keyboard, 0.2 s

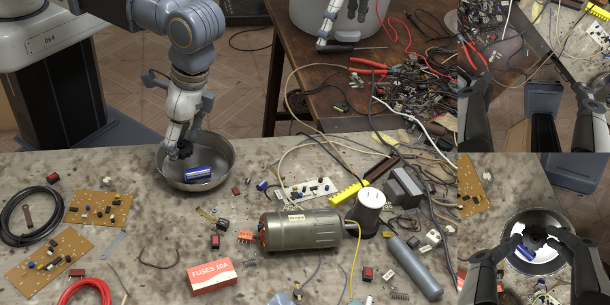R -69 551 604, -13 99 5, 35 0 94, 39, tips 0 -28 145, 12 27 146, -12 29 147. L 232 411 801, 0 100 0, -61 0 -79, 126, tips 0 75 145, 12 -74 147, -12 -74 147. Camera 617, 2 69 73, 100 -4 0

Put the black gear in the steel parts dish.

R> f1 x15
